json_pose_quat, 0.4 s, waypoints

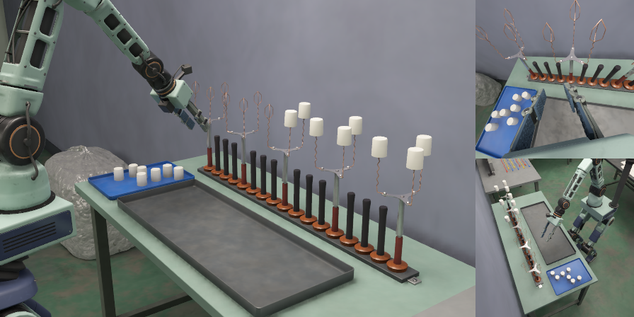R 636 67 247, 67 8 -74, 14 -99 2, 46. Base. Camera -505 -1156 696, 70 64 -32, 67 -74 -2
{"arm": {"position": [0.636, 0.067, 0.247], "rotation": [0.017, -0.929, -0.068, -0.363], "gripper": 0.046}, "base": [0.000, 0.000, 0.000]}

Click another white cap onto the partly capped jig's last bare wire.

{"arm": {"position": [0.610, 0.209, 0.192], "rotation": [0.059, -0.914, -0.158, -0.368]}}
